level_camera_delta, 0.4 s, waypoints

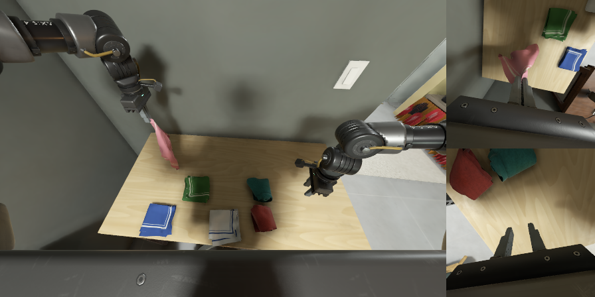R 339 571 239, 0 100 0, 26 0 97, 31. L -305 400 464, 0 100 0, -8 0 -100, 2. Base. Head 0 52. Camera 1504, 0 79 61, 100 0 0

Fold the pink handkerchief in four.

R499500501 L499501501500500500498 B500500500
